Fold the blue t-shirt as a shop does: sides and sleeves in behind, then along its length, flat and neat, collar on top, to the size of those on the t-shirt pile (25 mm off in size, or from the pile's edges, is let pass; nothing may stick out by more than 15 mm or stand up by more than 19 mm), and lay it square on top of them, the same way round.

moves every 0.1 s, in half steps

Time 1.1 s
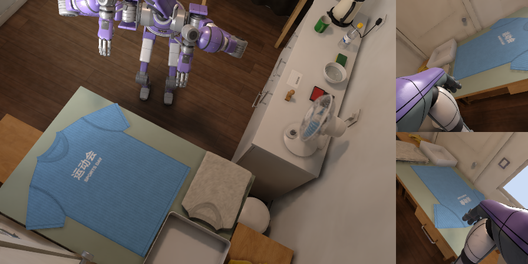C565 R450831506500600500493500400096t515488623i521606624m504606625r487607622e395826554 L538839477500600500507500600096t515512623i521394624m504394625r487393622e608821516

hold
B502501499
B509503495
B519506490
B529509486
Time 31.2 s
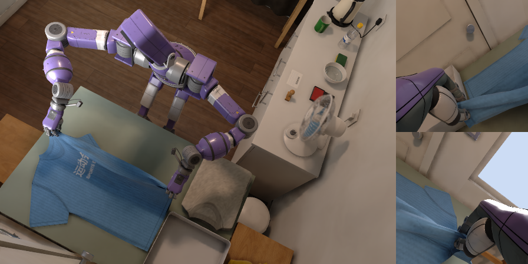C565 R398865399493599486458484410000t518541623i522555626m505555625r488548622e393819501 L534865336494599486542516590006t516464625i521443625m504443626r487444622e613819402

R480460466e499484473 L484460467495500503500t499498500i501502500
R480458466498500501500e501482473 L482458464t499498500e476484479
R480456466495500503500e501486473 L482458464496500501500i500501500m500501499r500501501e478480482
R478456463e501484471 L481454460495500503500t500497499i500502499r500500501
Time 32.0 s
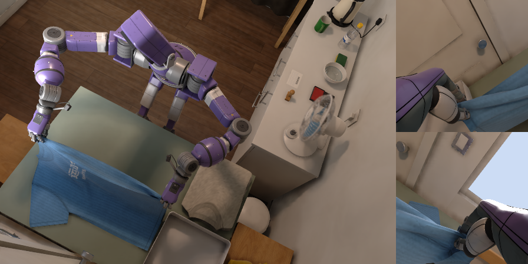C565 R390847383491598480459478411000t518541623i522555626m505555625r488548622e393813489 L526847320491598480541522588003t515464626i522445627m503446626r487449622e603814394

R481464470 L485462469495500503500i499508498m501507499r500505500
R483466471498500501500 L487466472495500503500t500493499i499505499m501503499
R486470474498500501500 L488472474t501479494i499511496m500505497
R489474479496500501500 L489474479498500501500t503466486i498517492m500508494e480486489
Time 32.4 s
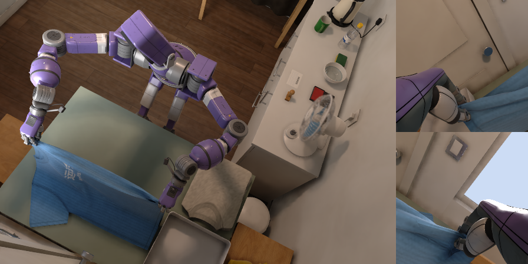C565 R386841378490597478459476412000t518541623i522555626m505555625r488548622e394811484 L524840315489597477541525588003t515466626i521448626m504448627r487453622e598812391

R490478483 L492478481t505458479i497524489m501512493e486488492
L494486490e491492496
R497496497499500502500 L499498496498500499500e494500498
Lm500513493e499500502
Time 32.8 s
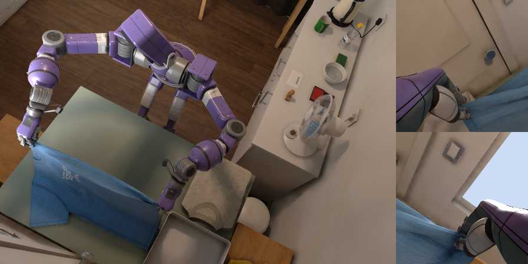C565 R385837375490597477459474412000t518541623i522555626m505555625r488548622e395810482 L522837311489597476541526588001t516463626i522448626m505447626r487453622e596811390

hold
hold
hold
hold
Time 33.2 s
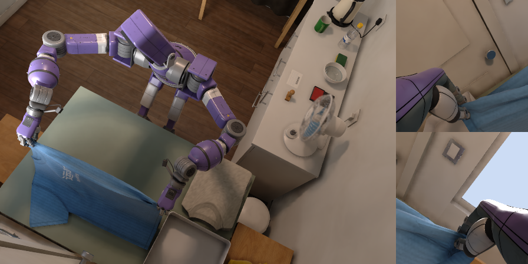C565 R385837375489597476460474412000t518541623i522555626m505555625r488548622e395810482 L522837311489596476541526587001t515463626i522448626m503447626r487454622e596811390

hold
hold
hold
hold
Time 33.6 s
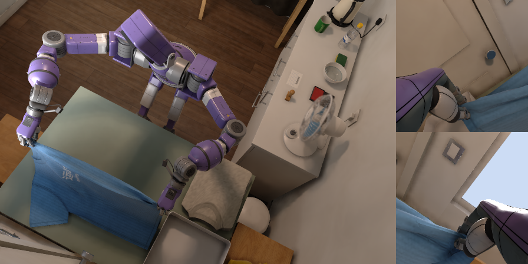C565 R385837375489597476460474412000t518541623i522555626m505555625r488548622e395810482 L522837311489596476541526587001t515463626i522448626m503447626r487454622e596811390

hold
hold
hold
hold
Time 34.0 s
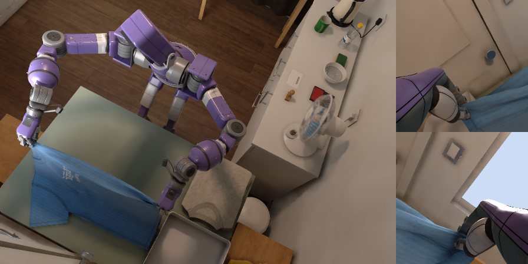C565 R385837375489597476459474412000t518541623i522555626m505555625r488548622e395810482 L522837311489596476541526587001t515463626i522448626m503447626r487454622e596811390

hold
hold
hold
hold
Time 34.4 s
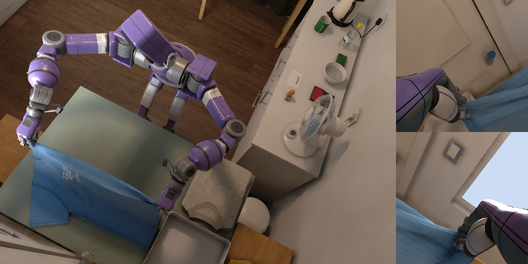C565 R385837375489597476459474412000t518541623i522555626m505555625r488548622e395810482 L522837311489596476541526587001t515463626i522448626m503447626r487454622e596811390

R500500500e499518496 Le501500498
Re500534494
Re499540487
R500500500e501540488
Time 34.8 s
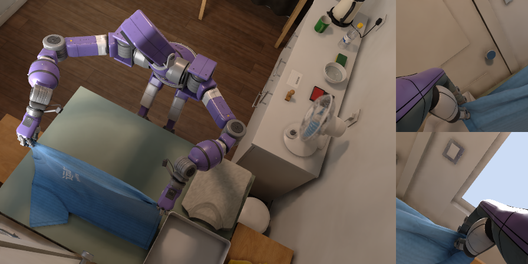C565 R385837375489597477459474412000t518541623i522555626m505555625r488548622e395815481 L522837311489596476541526587001t515463626i522448626m503447626r487454622e596811390

Re503544488
Re504538485
Re505544487
Re507540481
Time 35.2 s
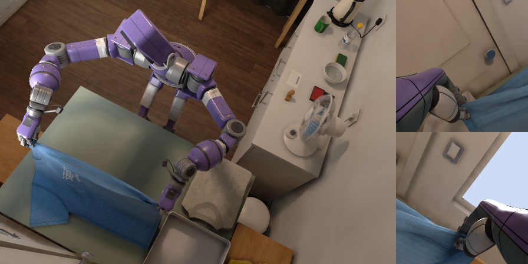C565 R385837375489597476460474412000t518541623i522555626m505555625r488548622e396824478 L522837311489596476541526587001t515463626i522448626m503447626r487454622e596811390

Re509538480
Re512542476
Re515542475
R501504502e516542479 L499504502
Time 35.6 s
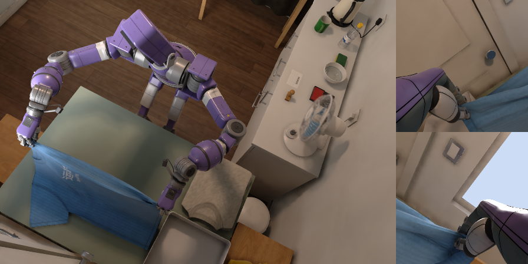C565 R385837375489597476460474412000t518541623i522555626m505555625r488548622e398833474 L522837311489596476541526587001t515463626i522448626m503447626r487454622e596811390

R504518509e505528503 L502518507
R507532514499500502500 L505532514
R508540517498500501500 L508542519499498502500
R510540519 L507540520
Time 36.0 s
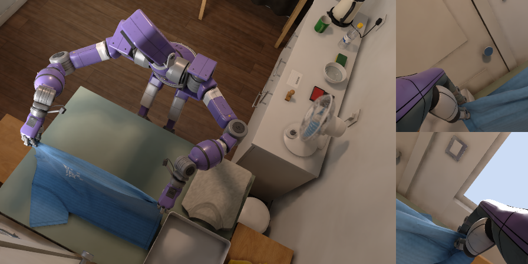C565 R386844378489596475460473413000t518541623i522555626m505555625r488548622e398838476 L523844314489596476540527588001t515463626i522448626m503447626r487454622e598813392

R513540528498500501500 L511540528498500501500
R518538536495502503500 L516538535496500501500
R519538540 L519538540495500503500
R519538540498500501500 L519536540
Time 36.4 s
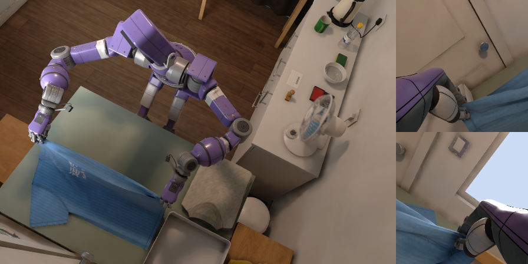C565 R390852385487595473459470414000t518541623i522555626m505555625r488548622e397842487 L526852321487595473540530587001t515463626i522448626m503447626r487454622e605817396

R517538538496498501500 L519536540498500501500
R517538538496500501500 L519538540498500501500
R519538540498500501500 L519540540496500501500
R519536540498500501500 L517538538496500501500
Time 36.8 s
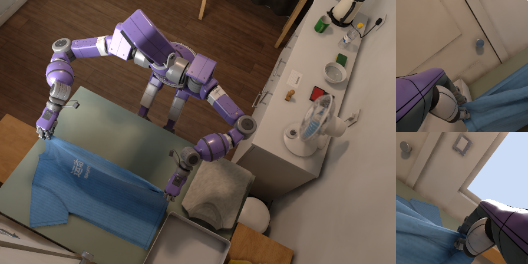C565 R393859392486594470460467414000t518541623i522555626m505555625r488548622e396843499 L530859329487595470539533586001t515463626i522448626m503447626r487454622e612820401

R519538540496500501500 L517538539497500503500
R517538538496500501500e505504553 L519538540497500503500
R519538538498500501500 L519538540498500501500
R519536538498500501500 L517538538496500501500
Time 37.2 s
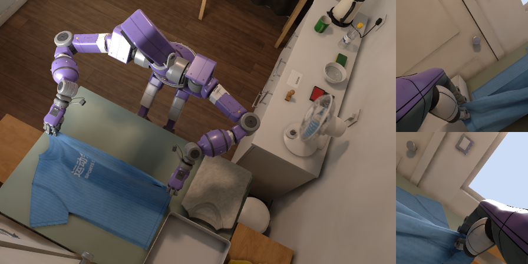C565 R397868401485593468460464415000t518541623i522555626m505555625r488548622e397843509 L533867338485593467539536585001t515463626i522448626m503447626r487454622e617822407

R519538540495500503500 L519538538
R517538539 L519538540498500501500
R517538539498500501500 L517536539498500501500
R520536536496500501500e506482534 L517536538496500501500
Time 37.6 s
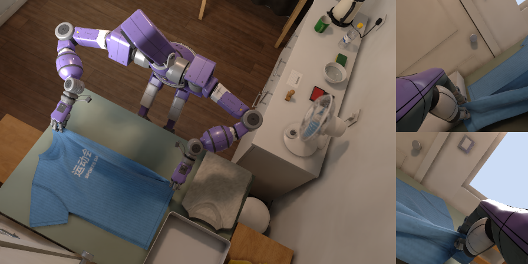C565 R401876409483592465461461417000t518541623i522555626m505555625r488548622e398838519 L537875346484592465538539584001t515463626i522448626m503447626r487454622e622823413

R521534530496498501500e516520535 L516534533496500501500
R518528527e534570536 L515530531498500501500
R513530530498500501500e559608542 L513530530498500501500
R513534536e583624546 L516532533498500501500
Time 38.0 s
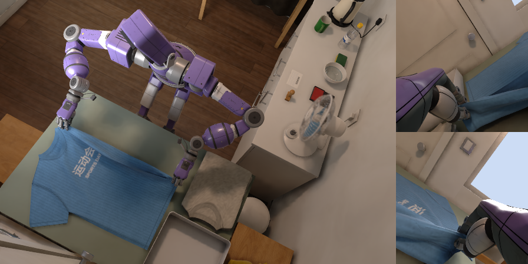C565 R404882415483591462462458417000t518541623i522555626m505555625r488548622e404849527 L540882353483591462538541583001t515463626i522448626m503447626r487454622e624824417

R514540541498502501500e603626547 L517536538498500501500
R516538541497502503500e609606543 L519538540498500501500
R517538539497500503500e608582538 L519538540495500503500
R519540540495500503500e604562535 L519538540
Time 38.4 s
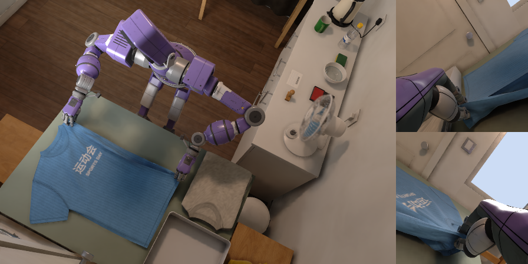C565 R408890424482590460462456418000t518541623i522555626m505555625r488548622e426871536 L544890361481590460537544582001t515463626i522448626m503447626r487454622e626824420

R519536540e592540536 L517534539496500501500
R517526539497500503500e575520536 L517528539496500501500
R517520538495500503500e564506533 L517522538495500503500
R518518536e557500535 L518518536
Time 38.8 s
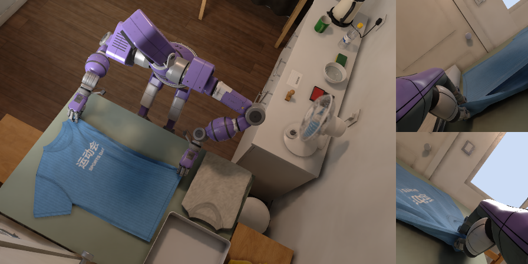C565 R411895432480588457463453420000t518541623i522555626m505555625r488548622e443877544 L547895369480588457536547580001t515463626i522448626m503447626r487454622e628824422

R518518536496500501500e553494534 L518516536498500501500
R518518536496500501500e551490536 L518518536496500501500
R515516531 L515516531
R508508517498500501500 L508508517498500501500
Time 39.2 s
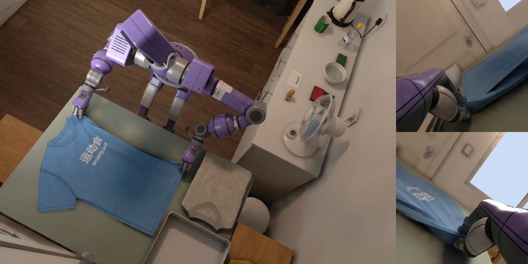C565 R415898439479587455463451421000t518541623i522555626m505555625r488548622e453875551 L550898375479587455536549579000t515463626i522448626m503447626r487454622e629823425

hold
hold
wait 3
Rt502529485m500490495 Lt504461481i496522490m502512494r500499500
R500498500502500499500t500519492i498486494m499494497r500503500 L500498500502500499500t502472489i497515494m502509496r500497500
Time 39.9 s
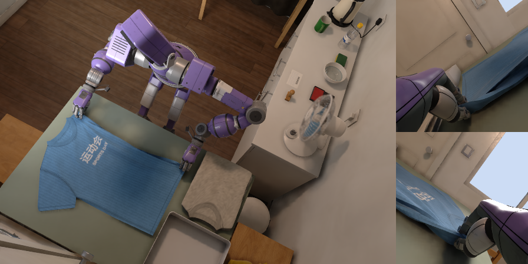C565 R415899439479587455463450421000t518541623i522555626m505555625r488548622e454875551 L550898376479587455536550579001t515463626i522448626m503447626r487454622e629823425

R500496500t498500499i499501498m499503499r500511500 Lt500492496i498500498m501499498r500494499
R499496502502500499500t497496501i499502499m499502500r500509500 L502498501502502499500t500496499i500496501m500500499r500494500
R499496502t497489502i498508499m500508500r500508499 L501498502t501502499i502494499m500495499r501492500
R500496500502500501500t498492501i499504499m500504500r500504500 L502496501502500499500t500499499i502498498m500498499r500495500
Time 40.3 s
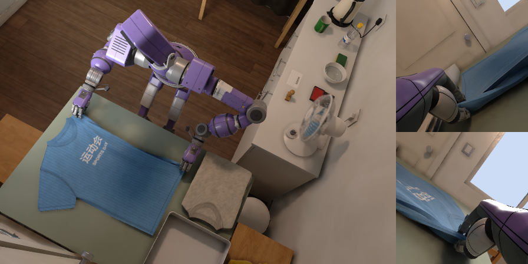C565 R415898439480588456463452421007t515536624i521558625m504558625r488557622e452874551 L551898376479588456537548579005t515463625i521443627m504444626r487447622e629822426

R500496500504500499500t499490501i499508500m500508500r500508500 L500496500t500505498i501492498m500493499r500491500
R500496500t500498500i500502500m500501500r500504500 L500496500502500499500t500502499i501497498m500498500r500497500
R498496501502500499500t500495500i500506500m500506500r500508500 L499498502502500499500t500508499i500493499m500494500r500493500
R497496503502500499500t501499500i500502500m500502500r500503500 L501496502504500499500t500505500i499497500m500497500
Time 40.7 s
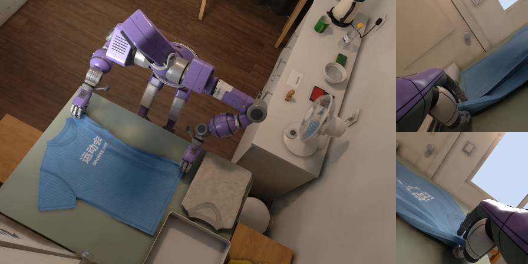C565 R414897439481589458463454420020t515529625i521564625m504564625r488564621e451874551 L551897376481589458537546580013t515467624i522438624m504439625r488440621e630822426

R497496503504500499500t500493500i500507500m500507500r500508500 L501496502504500499500t500509500i499492501m500492500r500490500
R497496503505500497500t500498500i500502500m500502500r500502500 L502496501505500497500t500504501i499497501m500495500r500495500
R497496503505500497500t500493500i500506500m500506500r500507500 L502496501t500508501i500493501m500491500r500491500
R495496503505500497500t500498500i500501500m500501500r500501500 L501496502505500497500t500503500i500498500m500497500r500497500
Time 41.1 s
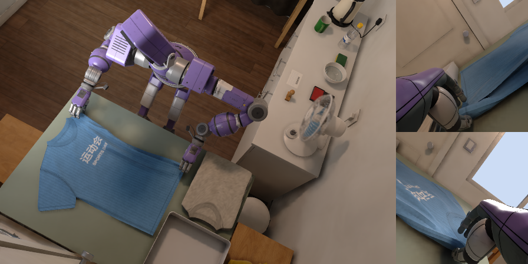C565 R414896440482590461462457418030t515524625i521570625m504570625r487570622e448873551 L551897376482590461538543582029t515475624i521431625m504431625r487431621e630821427

R489490503509500496500t500493500i500507500m500507500r500507500 L502488501510500494500t500508500i500493500m500493500r500492500
R481482503512500495500t500498500i500502500m500502500r500501500 L501480496516500494500t500502500i500498500m500499500r500499500
R479480503514500493500t500494500i500506500m500506500r500506500 L500476494519500492500t500507500i500493500m500494500r500494500
R479478503514500493500t500498500i500501500m500501500r500501500 L500476492519500490500t500502500i500498500m500498500r500498500
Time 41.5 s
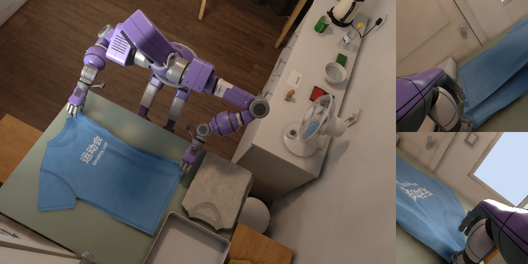C565 R411894441485594468461465415040t515519625i521575625m504575625r487575622e440870550 L552893376486594470539533586039t515480624i521426625m504426625r487426622e631818430

R479478503514500493500t500496500i500504500m500504500r500504500 L500476492519500490500t500505500i500495500m500495500r500495500
R479478503514500493500t500498500i500501500m500501500r500502500 L500476494519500492500t500502500i500498500m500498500r500498500
R479478503514500493500t501497500i500503500m500503500r500503500 L499476496519500492500t500503500i500497500m500497500r500497500
R480478499514500495500 L498476491517500492500
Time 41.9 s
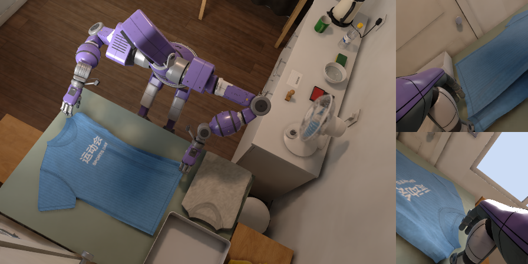C565 R406889442490597478459476412047t515516625i521578625m504578625r487579622e428864547 L552888375492598483541519589048t515484624i521422625m504422625r487421622e631816430

R481472477512500495500 L488472474514500493500
R485466453512500495500 L476468457509500496500
R487464439512500495500 L470466447507500498500
R487462437512500495500e418448419 L468466446507500498500
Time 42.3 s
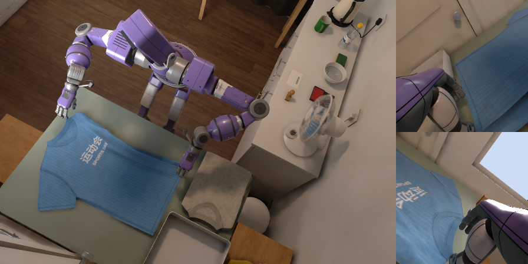C565 R403883434494599487459485410050t515514625i521579625m504579625r487580622e412856536 L548882368495599490542511590050t515485624i521421625m504421625r487420621e628819424

R488462441510500494500 L470466449507500498500
R488464443509500496500e447454426 L472468449507500498500
R486464443509500496500e465488419 L472466447505500497500
R486462441507500496500e480512410 L470466447505500497500e463506451
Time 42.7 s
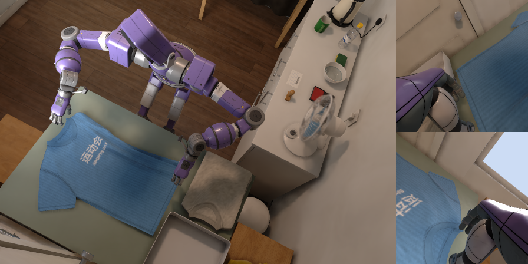C565 R401875422497600495458494410050t515514625i521579625m504579625r487580622e401848519 L542875357497600495542505590050t515486624i521421625m504421625r487420621e622823414

R494474459505500495500e489514437 L480480466
R498488483 L493490488501500498500
hold
hold
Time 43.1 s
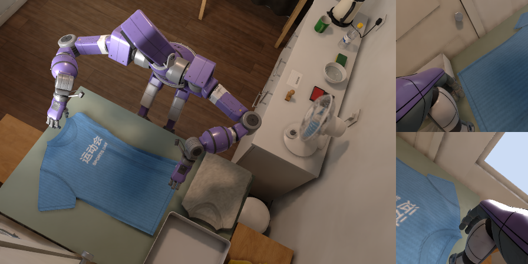C565 R400872417499600498458497409050t515514625i521579625m504579625r487580622e400850511 L539872353499600497542503590050t515486624i521421625m504421625r487420621e619823409

hold
L501502498
R499502489 L497506489
R493512469 L485514469
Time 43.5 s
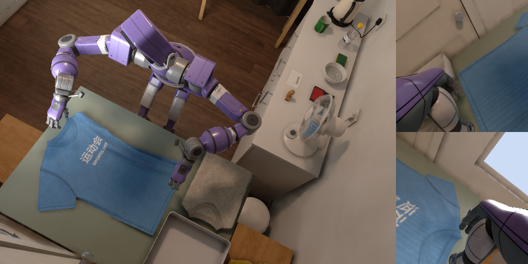C565 R400872417499600497458497409050t515514625i521579625m504579625r487580622e400850510 L539872352499600497542503590050t515486624i521421625m504421625r487420621e619823409

R486520451t500499500i500501500m500501500r500501500 L475520452t500501500i500499500m500499500r500499500
R484522442 L471522445
R486520443t500498500i500502500m500502500r500502500 L473522445t500502500i500498500m500498500r500498500
R487520447 L474522448500498500500
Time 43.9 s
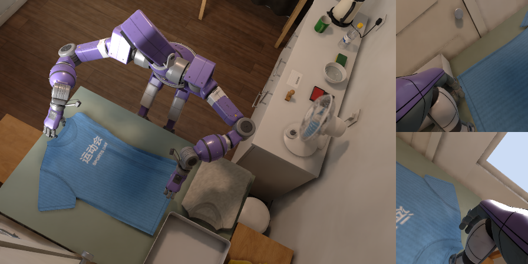C565 R397876406499600498458497409052t515514625i521580625m503580625r487581622e401855499 L534877341499600497543503590052t515486624i521420625m504420625r487419621e611827401

R485522447t500498500r500502500 L474522448t500502500r500498500
R485522445i500501500 L471522445500500500500m500499500
R487520447i500501500m501501500 L472520447t500502500i500499500m500499500e456508470
R485520445500498500500t500499500r500501500 L472520447500500500500r500499500
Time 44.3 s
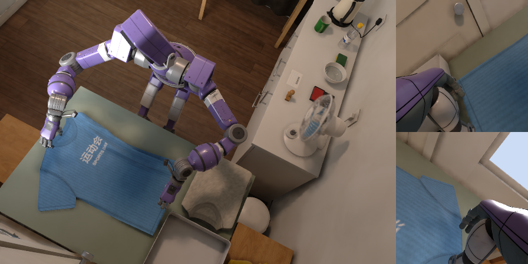C565 R394881394499600498458497409054t515512625i521582625m504581625r487582622e404858489 L528881330499600498542502591055t515488624i521419625m504418625r487418621e602830395

R485522447t500498500i500502500m500502500r500502500e506494452 L474520448i500498500m500498500r500499500
R485522445e504492453 L472524447
R487524453t500499500r500501500e503490464 L477526453r500499500
R490536466e504494476 L484536465
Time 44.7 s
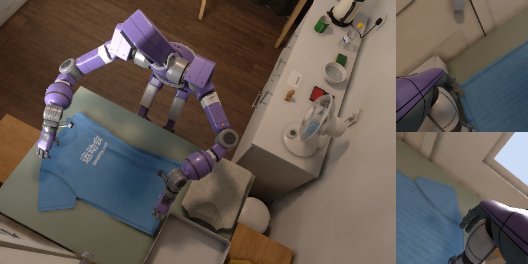C565 R391886383499600498459498409058t515510625i521583625m504583625r487584622e405857479 L523886319499600499542502591057t515489624i521417625m504417625r487417621e592832389

R492544475e506502485 L488544474
R495548480e508508486 L489550480
R496538484e505504489 L492536483
R498520491 L496520491
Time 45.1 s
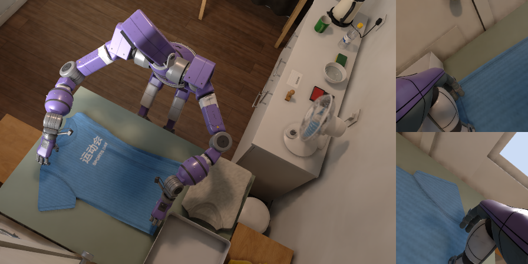C565 R390895378499600498458498409058t515510625i521583625m504583625r487584622e406857476 L521895315499600498542502591058t515489624i521417625m504416625r487416621e587836388

hold
hold
hold
hold
R500504500 L502502501
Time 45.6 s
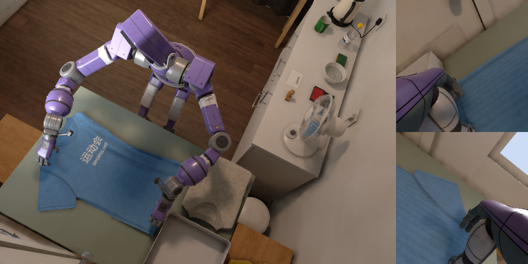C565 R390895378499600498458498409058t515510625i521583625m504583625r487584622e406857476 L520896314499600498542502591058t515489624i521417625m504416625r487416621e586836388

R500508500 L501506502
R500512500 L501512504
R500514500 L501514504
R500514500 L503514503
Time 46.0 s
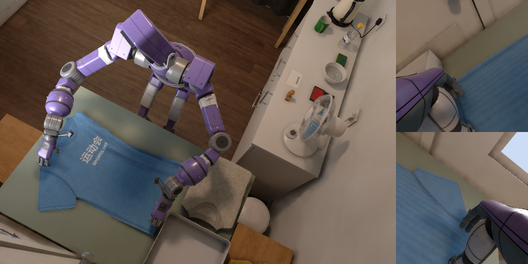C565 R390897378499600498458497409058t515510625i521583625m504583625r487584622e407858476 L521898315499600498542502591058t515489624i521417625m504416625r487416621e587837388

R500514500 L503514503
R500514500 L503516505
R500514500e498496501 L501514504
R500512500e494490500 L501512502
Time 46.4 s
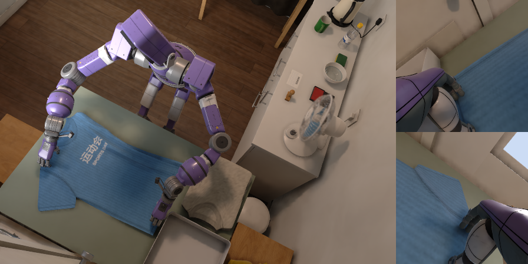C565 R390901378499600498459498409058t515510625i521583625m504583625r487584622e407858476 L521901316499600498542502591057t515489624i521417625m504416625r487416621e587838388

R498508499e494490500 L501510502502500501500
R500508500502500501500 L501510502t501501500
L499510502
Lm500501500
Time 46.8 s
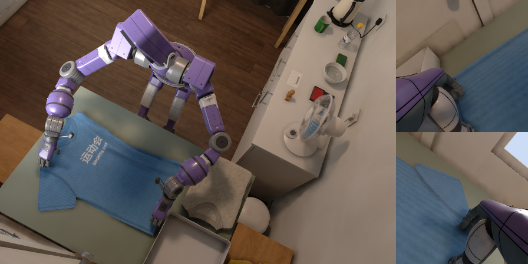C565 R390901378499600498458498409058t515510624i521583625m504583625r487584622e406857476 L521901316499600499542502591057t514488624i521417625m504416625r487416621e587839388

hold
Lt501503500
Lt502503501
hold
Lt502503501m501501501
R500508500t500503500i500497500m500497500r500497500 Lt501499500i500503500m501503500r500503500
Rt500505500i500495500m500495500r500495500 Lt501497500i500505500m500505500r500505500
Ri500495500r500495500 Lt501496500i500505500m500505500r500505500
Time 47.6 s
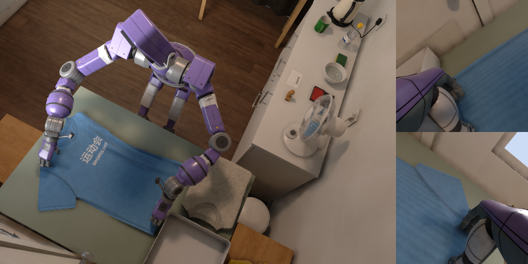C565 R390901378499600499458498409056t515510624i521581625m504581625r487582622e406857476 L521901316499600499542502591055t514488624i521419625m504418625r487419621e587839388

Ri500495500m500495500r500495500 Lt501496500i500505500m500505500r500505500
Rt500505500i500495500m500495500r500495500 Lt501496500i500505500m500505500r500505500
R498508499i500495500m500495500r500495500 Li500505500m500505500r500505500
Rt500501500i500495500m500495500r500495500 Lt501495500i500505500m500505500r500505500
